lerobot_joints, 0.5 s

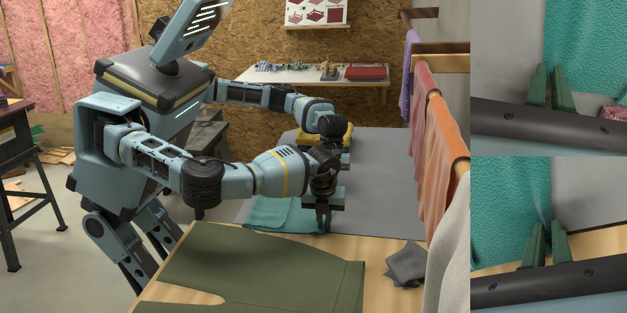R joints 105 27 -84 73 90 -78 -49, 604 -133 857, 0 23 -97, 100 5 1, 10. L joints 106 21 -86 73 88 -76 -36, 595 69 857, 2 -23 -97, -100 -5 -1, 9. Torso joints 406. Base. Camera 760 -1219 1512, -32 87 -38, 94 32 -7
{"right_j1.pos": 105.1, "right_j2.pos": 27.1, "right_j3.pos": -84.2, "right_j4.pos": 72.5, "right_j5.pos": 89.5, "right_j6.pos": -78.2, "right_j7.pos": -48.8, "right_grip.pos": 9, "left_j1.pos": 105.8, "left_j2.pos": 20.5, "left_j3.pos": -85.9, "left_j4.pos": 72.8, "left_j5.pos": 87.7, "left_j6.pos": -76.2, "left_j7.pos": -36.3, "left_grip.pos": 8, "t1.pos": 405.9, "forward.pos": 0.0, "left.pos": 0.0, "turn_left.pos": 0.0}

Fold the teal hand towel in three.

{"right_j1.pos": 104.9, "right_j2.pos": 27.5, "right_j3.pos": -84.4, "right_j4.pos": 73.8, "right_j5.pos": 89.3, "right_j6.pos": -78.5, "right_j7.pos": -47.9, "right_grip.pos": 6, "left_j1.pos": 105.5, "left_j2.pos": 20.9, "left_j3.pos": -86.1, "left_j4.pos": 74.2, "left_j5.pos": 87.4, "left_j6.pos": -76.2, "left_j7.pos": -35.3, "left_grip.pos": 5, "t1.pos": 405.5, "forward.pos": 0.0, "left.pos": 0.1, "turn_left.pos": 0.0}
